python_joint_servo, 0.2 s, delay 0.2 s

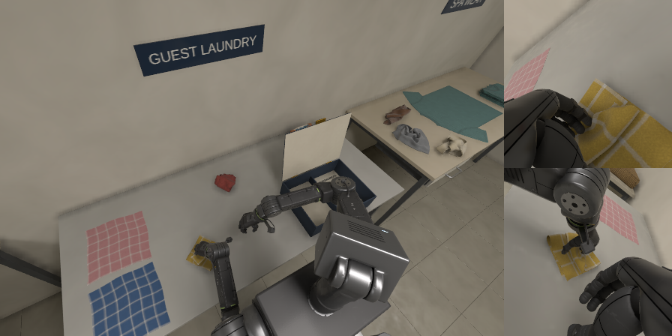R joints 69 38 -88 118 61 -58 19, 414 -21 162, -5 -10 -99, 43 90 -11, 24, tips 13 21 105, 17 58 105, 4 57 106, -11 58 102, -23 59 91. L joints -1 -1 -12 107 -24 -78 40, 462 173 23, -3 -1 -100, -87 -49 3, 53, tips 12 -7 105, 18 -73 106, 3 -71 105, -11 -72 102, -23 -72 92. Torso joints 801. Base. Camera 51 213 1116, 54 -33 -77, -47 -88 5
right.servo_j([1.209, 0.666, -1.541, 2.063, 1.063, -1.020, 0.326])
right.gripper.move(0.024)
right.move_thumb(0.013, 0.021, 0.105)
right.move_index(0.017, 0.058, 0.105)
right.move_middle(0.004, 0.057, 0.106)
right.move_ring(-0.011, 0.058, 0.102)
right.move_little(-0.023, 0.059, 0.091)
left.servo_j([-0.022, -0.015, -0.213, 1.861, -0.420, -1.368, 0.705])
left.gripper.move(0.053)
left.move_thumb(0.012, -0.007, 0.105)
left.move_index(0.018, -0.073, 0.106)
left.move_middle(0.003, -0.071, 0.105)
left.move_ring(-0.011, -0.072, 0.102)
left.move_little(-0.023, -0.072, 0.092)
torso.move(0.801)
base.move(0.000, 0.000, 0.000)

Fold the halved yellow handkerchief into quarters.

right.move_thumb(0.013, 0.020, 0.104)
right.move_ring(-0.010, 0.058, 0.102)
left.servo_j([0.002, -0.022, -0.203, 1.881, -0.422, -1.413, 0.692])
left.gripper.move(0.021)
left.move_thumb(0.013, -0.023, 0.105)
left.move_index(0.018, -0.054, 0.106)
left.move_middle(0.003, -0.052, 0.105)
left.move_ring(-0.011, -0.053, 0.102)
left.move_little(-0.023, -0.055, 0.092)
